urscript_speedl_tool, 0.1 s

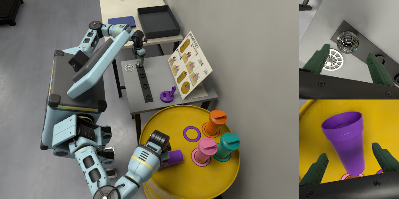R 78 975 358, 14 99 4, -25 0 97, 86. L -76 999 1124, 1 100 0, 60 0 -80, 72. Base. Camera 1078, 1 80 60, 100 -1 0

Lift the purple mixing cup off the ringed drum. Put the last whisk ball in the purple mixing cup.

speedl(in_tool([0.001, -0.003, 0.046, 0.00, 0.00, 0.00]), a=5) # right
rq_move(56) # right
speedl(in_tool([0.023, -0.011, 0.020, 0.00, 0.00, 0.00]), a=5) # left
rq_move(87) # left
set_base([0.000, 0.000, 0.00])
